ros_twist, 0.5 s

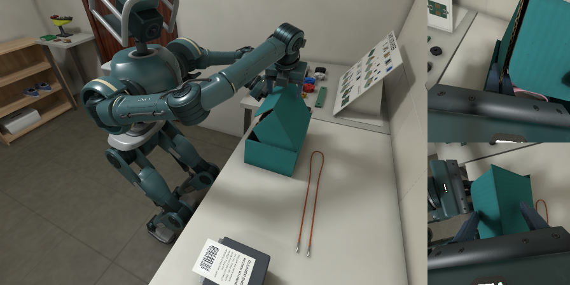R 512 107 214, -1 41 -91, 100 3 0, 81. L 499 175 132, 86 3 -51, 5 -100 3, 3. Base. Camera 634 -601 582, -38 67 -64, 89 46 -4

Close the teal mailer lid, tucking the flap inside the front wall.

right_twist: {linear: {x: 0.001, y: 0.003, z: -0.014}, angular: {x: -0.02, y: -0.37, z: 0.00}}
right_gripper: {position: 0.051}
left_twist: {linear: {x: 0.000, y: 0.000, z: 0.000}, angular: {x: 0.00, y: 0.00, z: 0.00}}
left_gripper: {position: 0.003}
cmd_vel: {linear: {x: 0.000, y: 0.000}, angular: {z: 0.000}}
